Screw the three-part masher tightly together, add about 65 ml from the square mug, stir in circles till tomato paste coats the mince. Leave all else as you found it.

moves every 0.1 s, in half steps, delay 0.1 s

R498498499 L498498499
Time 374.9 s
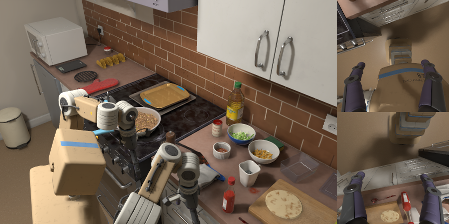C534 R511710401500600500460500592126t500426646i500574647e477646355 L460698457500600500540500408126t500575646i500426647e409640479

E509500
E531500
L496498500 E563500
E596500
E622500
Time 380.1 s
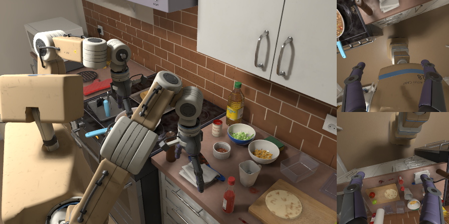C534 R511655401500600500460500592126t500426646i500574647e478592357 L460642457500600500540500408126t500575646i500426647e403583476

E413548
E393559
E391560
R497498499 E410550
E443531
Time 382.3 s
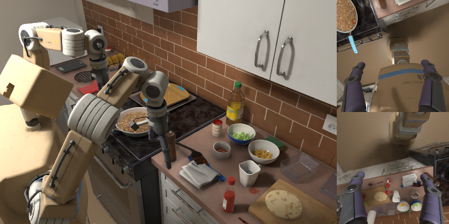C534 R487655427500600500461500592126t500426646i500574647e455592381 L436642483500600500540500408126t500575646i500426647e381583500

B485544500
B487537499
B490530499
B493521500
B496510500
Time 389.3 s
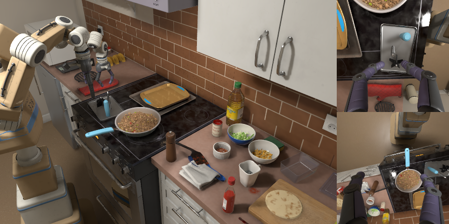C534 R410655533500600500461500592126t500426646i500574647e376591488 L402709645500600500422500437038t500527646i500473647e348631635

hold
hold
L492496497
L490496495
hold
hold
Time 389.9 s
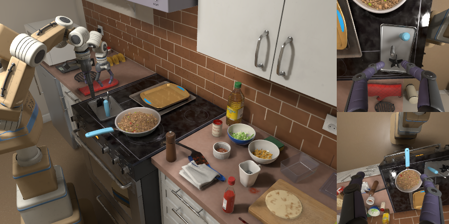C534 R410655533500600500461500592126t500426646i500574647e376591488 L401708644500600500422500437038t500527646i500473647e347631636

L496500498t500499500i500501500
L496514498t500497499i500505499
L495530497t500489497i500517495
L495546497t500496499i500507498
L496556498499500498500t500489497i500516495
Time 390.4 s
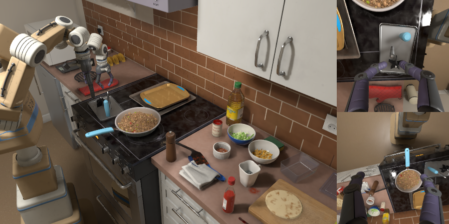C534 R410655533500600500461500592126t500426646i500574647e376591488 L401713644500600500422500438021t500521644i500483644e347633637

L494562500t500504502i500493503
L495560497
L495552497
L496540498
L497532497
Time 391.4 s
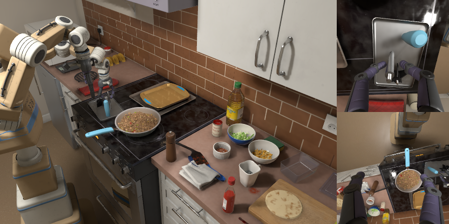C534 R410655533500600500461500592126t500426646i500574647e376591488 L401734644500600500422500438030t500524646i500477647e349646641

hold
hold
hold
hold
L499498498t500495500i500505500
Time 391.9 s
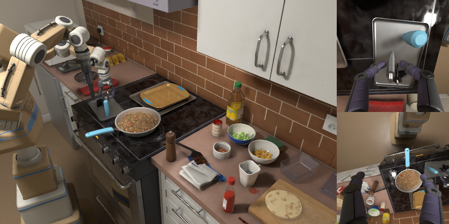C534 R410655533500600500461500592126t500426646i500574647e376591488 L401734644500600500422500438030t500524646i500477647e349646641

L501498502
Lt500495500i500505500
L499496498t500495500i500505500
Lt500495500i500505500
Lt500495500i500505500
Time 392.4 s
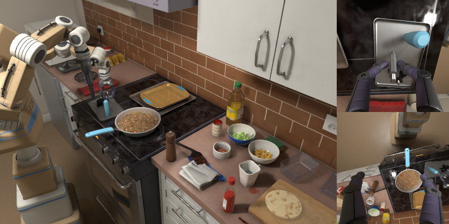C534 R410655533500600500461500592126t500426646i500574647e376591488 L402734644500600500422500438016t500517646i500484647e349647640

Lt500495500i500506500
Lt500497499i500505498
Lt500494497i500510495
L494496500t500491495i500515493
L494478500
L495456497t500490496i500515494
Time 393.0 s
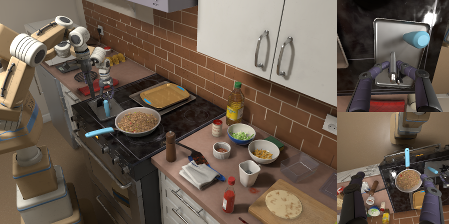C534 R410655533500600500461500592126t500426646i500574647e376591488 L402734644500600500422500438011t500514646i500486646e349647640

L493436498500496500500e496458493
L487420503500490500500
L470422518500480500500
L454436532500470500500
L443454544500464500500
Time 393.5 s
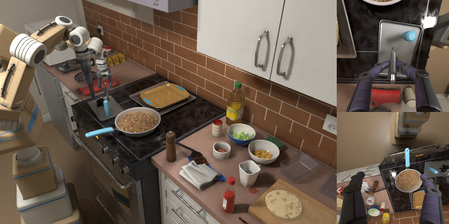C534 R410654532500600500461500592126t500426646i500574647e376592488 L399718646501600500427501431011t500514646i500486646e345635643

L439474546500466503500e455478545
L445484540500476503500e459482536
L461490526500488500500e476494524
L480494510500494500500e492500509
hold
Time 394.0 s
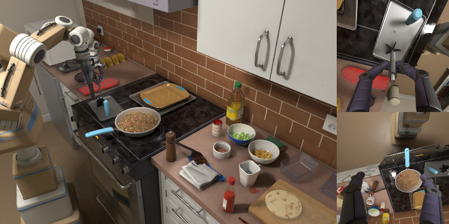C534 R410654533500600500461500592126t500426646i500574647e376592488 L386711657501600500447500415011t500514646i500486646e333630655

hold
hold
hold
L497510500500500500500
L499524498
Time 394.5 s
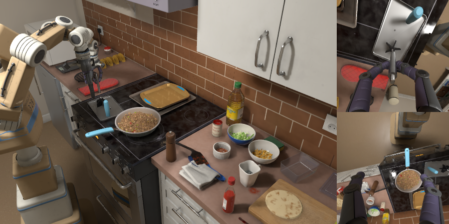C534 R410655533500600500461500592126t500426646i500574647e376592488 L385711658500600500447500415011t500514646i500486646e332629656

L500526497
L500522497
L499512498
L497504497
hold
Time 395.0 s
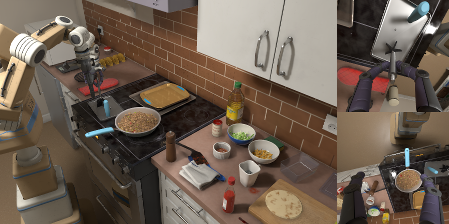C534 R410655533500600500461500592126t500426646i500574647e376592488 L386717658500600500448500415011t500514646i500486646e333633656

hold
hold
hold
L500494497
hold
hold
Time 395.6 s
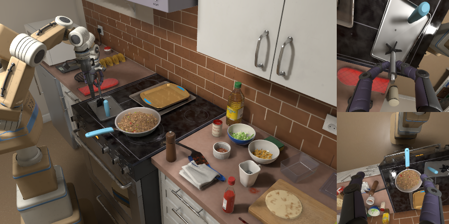C534 R410654533500600500461500592126t500426646i500574647e376592488 L386717658500600500447500415011t500514646i500486646e333633656

hold
L497498497
L499502498
L497506500
L496506498
L497506497
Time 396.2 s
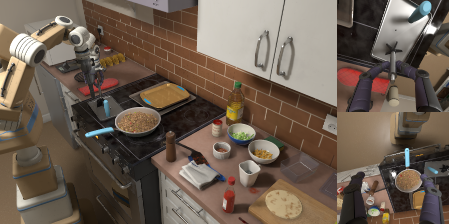C534 R410655533500600500461500592126t500426646i500574647e376592488 L386718658500600500447500415011t500514646i500486646e334634656

L497506497
L497506497
L497506497
L497506497
L497496497
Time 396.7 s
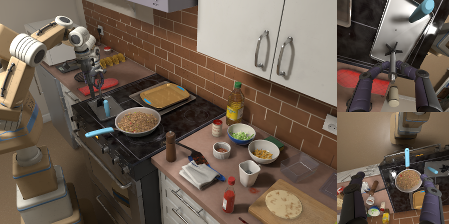C534 R410654533500600500461500592126t500426646i500574647e376592488 L386721658500600500447500415010t500514646i500487646e334636657

hold
hold
hold
hold
hold
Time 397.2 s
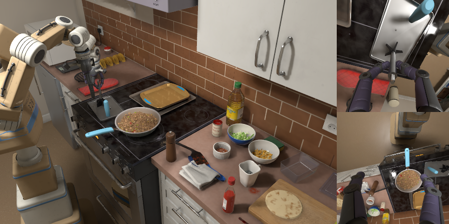C534 R410655533500600500461500592126t500426646i500574647e376592488 L386721658500600500447500415011t500514646i500487646e334636657

hold
L497498497t500488495i500518492
L497502497t500487495i500519492
L497504497500508500500
L497502500500522500500
L497502500500542500500
L499504498500564500500
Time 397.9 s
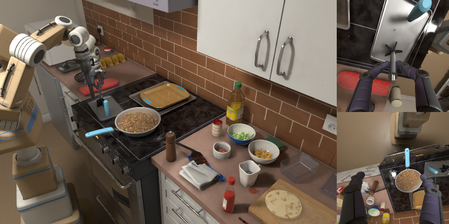C534 R410654533500600500461500592126t500426646i500574647e376592488 L386721658500600500441500419010t500514646i500487646e334636657

L499504498500584500500
L497502500500598500500
L497502500500606500500
L497504497502606499500
L497504497502608499500
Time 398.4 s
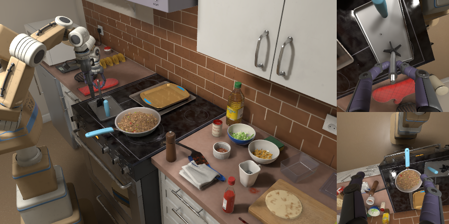C534 R410655533500600500461500592126t500426646i500574647e376592488 L386721658500600499401500485010t500514646i500487646e334633655

L496502498501610502500
L497502500501608502500
L499502498500610500500
L497504500500606500500
L496504498500608500500
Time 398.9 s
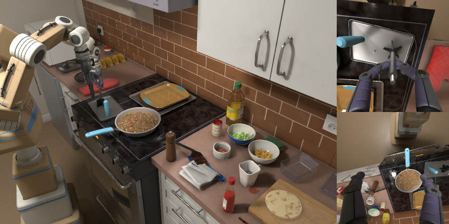C534 R410655533500600500461500592126t500426646i500574647e376592488 L386721658500600500435500576010t500514646i500487646e334629653

L496502498500610500500
L497502500500608500500
L499502498500608500500
L496504498500608500500
L496502498502608499500
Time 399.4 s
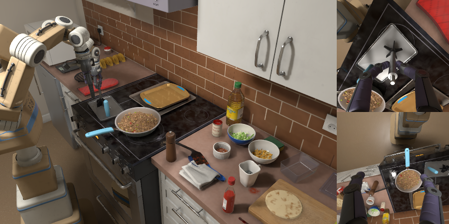C534 R410655533500600500461500592126t500426646i500574647e376592488 L386721658500600499530501595010t500513646i500487646e335625650

L497502500502608499500
L497502500501610502500
L496504498501610502500
L497504497500608500500
L497502500500608500500
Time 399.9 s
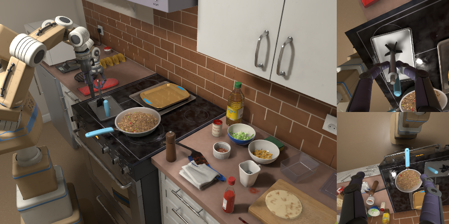C534 R410655533500600500461500592126t500426646i500574647e376592488 L386721658500600500597500525010t500513646i500487646e335625650

L497502500500610500500
L497502500500608500500
L496504498500610500500
L496504498500608500500
L497502500500608500500
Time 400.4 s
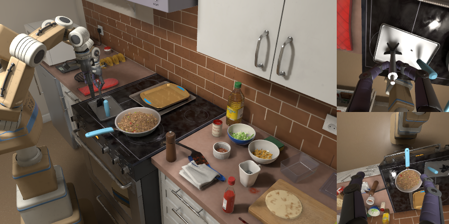C534 R410655533500600500461500592126t500426646i500574647e376592488 L386721658500600500572500430010t500513646i500487646e335625650

L497504500500608500500
L497504500500608500500
L497502500500608500500
L497502500500578500500
L499502498500536500500
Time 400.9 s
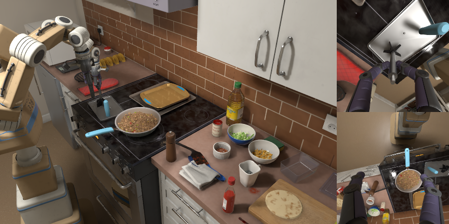C534 R410655532500600500461500592126t500426646i500574647e376592488 L386721658500600500479500402010t500514646i500487646e335625650

hold
hold
L499496498
hold
hold
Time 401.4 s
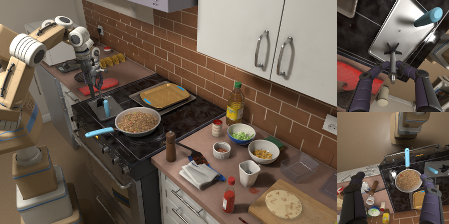C534 R410655533500600500461500592126t500426646i500574647e376592488 L386721658500600500464500407010t500514646i500487646e335624650

hold
hold
L497496497
hold
hold
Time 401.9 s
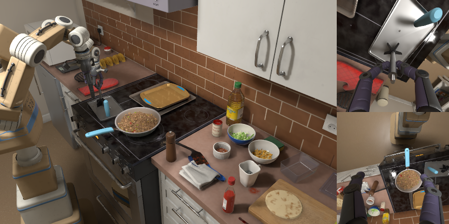C534 R410655533500600500461500592126t500426646i500574647e376592488 L386721658500600500464500407010t500514646i500487646e335624650

hold
L496500498t500491496i500513495
L496504498500496500500t500497499i500504499
L496504498500486500500t500501500i500499500e504518507
L497504497500474500500t500503500i500497500e503526513
L499500498500452500500t500505500i500495500e500530516
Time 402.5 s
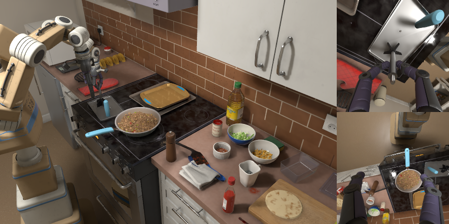C534 R410654532500600500461500592126t500426646i500574647e376592488 L386721658500600500471500404013t500515646i500485647e335625651

L499496498500430500500t500509500i500491500e502532514
L496494498500408500500t500506500i500493500
L496494498500394500500i500496500
L497494497500386500500
L497494497500386500500
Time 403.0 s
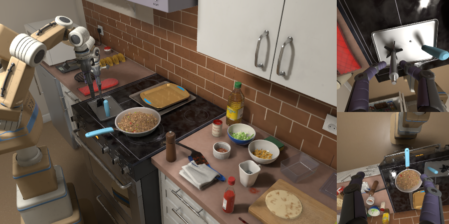C534 R410654533500600500461500592126t500426646i500574647e376592488 L386721658500600500549500413029t500523646i500477647e334632655

L497494497500386500500
L497494497500384500500e510512496
L497496497500386500500e509500492
L497496497500384500500
L498496494500384500500e508502493
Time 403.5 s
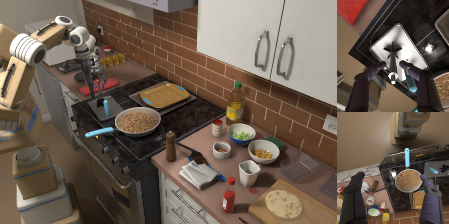C534 R410655533500600500461500592126t500426646i500574647e376592488 L386721659500600500600500503029t500523646i500477647e334635657

L497498497500386500500e509500492
L497496497500384500500e508500493
L497496497500386500500
L497496497500384500500e506502495
L496498498500386500500e505496493
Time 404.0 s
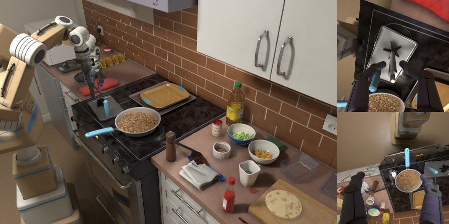C534 R410655533500600500461500592126t500426646i500574647e376591488 L386720658500600500543500590029t500523646i500477647e334636657

L497496497500386500500
L497498497499386498500e506506498
L499498498500386500500e503498495
L497496497500388500500e506502495
L497496497500386500500e505502496
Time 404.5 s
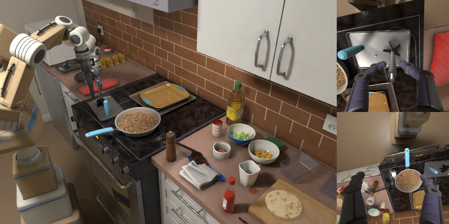C534 R410655533500600500461500592126t500426646i500574647e376592488 L386720658500600500440500580029t500523646i500477647e334635656

L497498497500384500500e506502495
L497498497500384500500e505502496
L497498497499384498500e503500497
L497496497499384498500
L497496497500384500500e505504496
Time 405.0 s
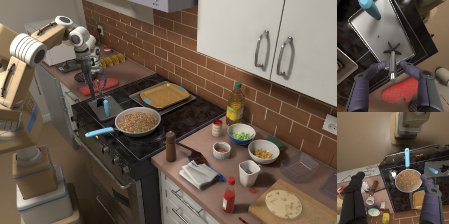C534 R410655533500600500461500592126t500426646i500574647e376592488 L386721658500600500401500483029t500523646i500477647e334635656

L496498498500386500500
L497496497500394500500
L497496497500432500500
L497498497500476500500
hold
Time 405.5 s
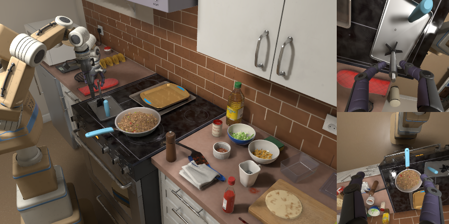C534 R410654533500600500461500592126t500426646i500574647e376592488 L386720658500600500447500415029t500523646i500477647e334638657

hold
Lt500495500i500505500
L496496498
L493496498t500495500i500505500
Lt500495500i500506500
Lt500495500i500505500
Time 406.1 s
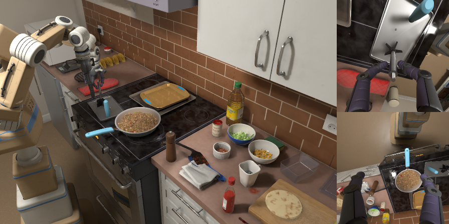C534 R410655533500600500461500592126t500426646i500574647e376592488 L386720658500600500447500415020t500518646i500482647e334638658

Lt500495500i500506500
Lt500499500i500506500
L497500497t500496498i500507497
L497502497500502500500t500491496i500514494
L497504497500514500500t500486494i500519491
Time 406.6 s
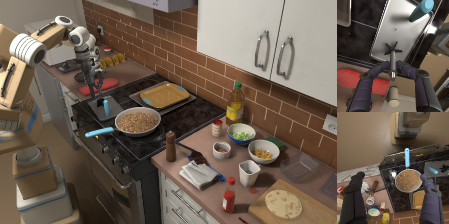C534 R410654533500600500461500592126t500426646i500574647e376592488 L386721658500600500447500415011t500514646i500487647e333638658

L497502497500528500500
L497502497500550500500
L499502496502572499500
L499502496502592499500
L497502497501602502500
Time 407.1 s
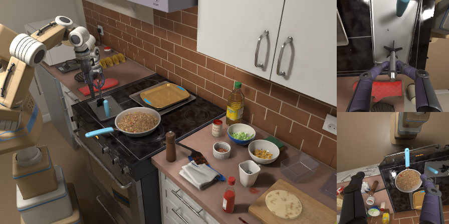C534 R410655533500600500461500592126t500426646i500574647e376592488 L386721659501600500415501447009t500513645i500487646e333637658

L496502495501606502500
L496504495500608500500
L495504497500608500500
L495502497501610502500
L495502497501608502500
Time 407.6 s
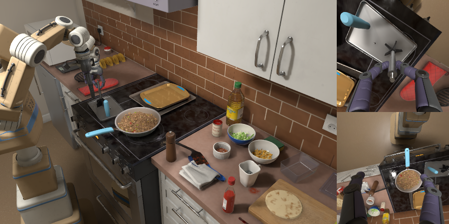C534 R410655533500600500461500592126t500426646i500574647e376592488 L386721658501600500410501543009t500513645i500487646e333633656

L496504498501608502500
L496504498501610502500
L494504500501610502500
L494502500500608500500
L494502500500606500500
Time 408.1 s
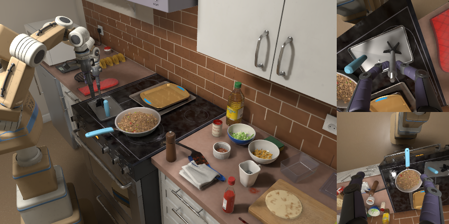C534 R410655532500600500461500592126t500426646i500574647e376592488 L386721658500600500489500599009t500513645i500487646e334630654

L494504500501608502500
L497504500501610502500
L497504500500606500500
L496504501500608500500
L496502501502608499500
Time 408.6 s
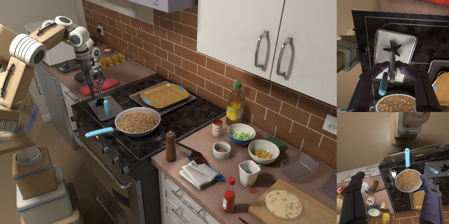C534 R410655532500600500461500592126t500426646i500574647e376592488 L386721658500600500578501562009t500513645i500487646e335626651

L497502500502608499500
L497504500500610500500
L498504501500608500500
L498504501502608499500
L497504500502608499500
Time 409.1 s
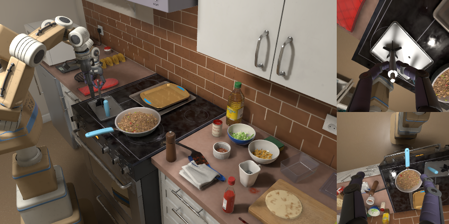C534 R410655533500600500461500592126t500426646i500574647e376592488 L386721658500600500594500466009t500513645i500487646e335624650

L499504498500608500500
L499504498500608500500
L499502498500610500500
L497502497500608500500
L499504496500610500500
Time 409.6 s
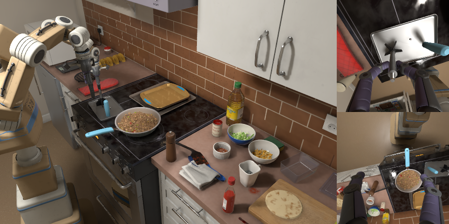C534 R410655533500600500461500592126t500426646i500574647e376592488 L386721659500600500522500402009t500513645i500487646e334624650

L499502496500604500500
L499502496500566500500
hold
hold
hold
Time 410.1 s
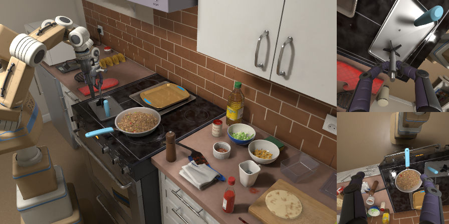C534 R410655533500600500461500592126t500426646i500574647e376592488 L386721658500600500463500407009t500513645i500487646e334624650

L497496497
hold
L499498498
hold
L497500497t500492497i500512495
L497502497t500499499i500502499
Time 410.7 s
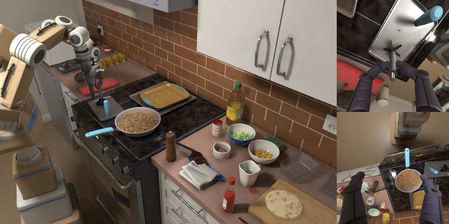C534 R410654533500600500461500592126t500426646i500574647e376592488 L386721658500600500464500407009t500513645i500487646e334624650

L497502497500494500500t500502500i500498500
L497502497500484500500t500504500i500496500e502518509
L497500497500468500500t500508500i500492500e500528516
L496496498500446500500t500508500i500492500
L497494497500422500500t500505500i500495500e502532514
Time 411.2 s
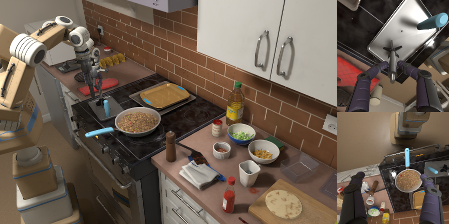C534 R410655533500600500461500592126t500426646i500574647e376592488 L386722658500600500481500402022t500520646i500481646e334627653

L497494497500402500500
L497494500500392500500
L497492497500386500500
L497492497500384500500
L497494497500384500500
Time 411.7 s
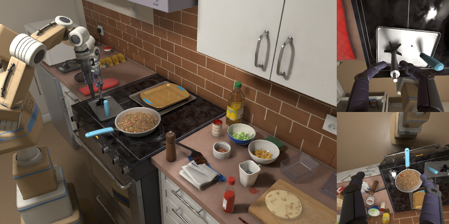C534 R410654533500600500461500592126t500426646i500574647e376592488 L386721658500600500570500429029t500523646i500478646e333633656

L499494496500384500500e509506495
L497496497500386500500e506494492
L497496497500386500500
L499498496500386500500e508504493
L497498497500384500500
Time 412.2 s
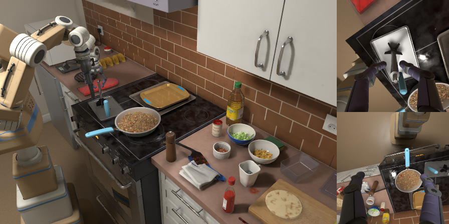C534 R410655533500600500461500592126t500426646i500574647e376592488 L386720658500600500595500530029t500523646i500478646e333635657

L497496497500384500500e508500493
L496498498500386500500e508498493
L497496497500386500500e508500493
L497498497500384500500e506502495
L497498497500384500500e506504495
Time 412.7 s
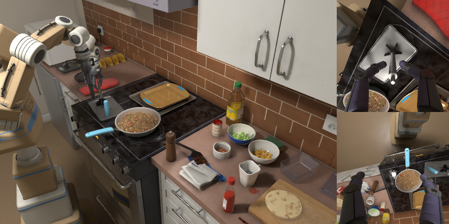C534 R410655533500600500461500592126t500426646i500574647e376592488 L386720658500600500517500599029t500523646i500478646e334635657

L497496497499384498500e505500496
L497496497499384498500
L497496497500386500500e507506496
L496498498498386501500e509500492
L497496497500384500500e506500495
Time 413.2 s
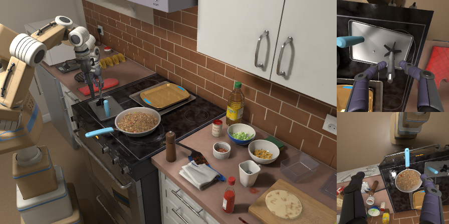C534 R410654533500600500461500592126t500426646i500574647e376592488 L386720658500600500420500560029t500523646i500478646e334635657

L497498497500384500500e505504496
L497498497500384500500e506502495
L497498497500384500500
L497496497500384500500e503502497
L497498497500382500500
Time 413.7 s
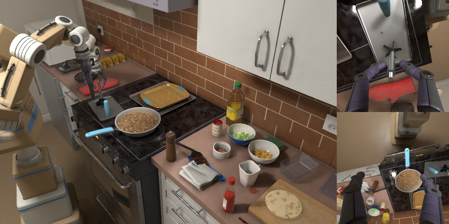C534 R410654533500600500461500592126t500426646i500574647e376592488 L386721658500600500410500456029t500523646i500478646e334636657

L499496496502404499500
L497498497502446499500
hold
hold
L497496497500500500500t500498500i500503500
